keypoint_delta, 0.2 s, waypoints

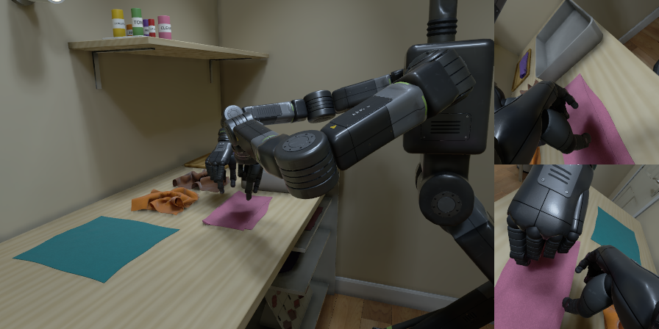R -67 326 1059, 10 99 -4, -46 1 -89, 31, tips 15 15 125, 15 79 125, 7 44 74, -10 40 66, -21 39 60. L 8 324 992, -10 99 2, -30 -2 -95, 31, tips 15 -15 124, 15 -79 126, 6 -43 74, -10 -41 66, -21 -39 59. Base. Camera 1191, 0 24 97, 100 2 0

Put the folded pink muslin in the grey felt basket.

R494503484500499507503499496t500499500i501500500m500500500r500500500l500500500 L511504511498499507502499496t500500500i500499499m500500499r500500500l500500499 B500500500
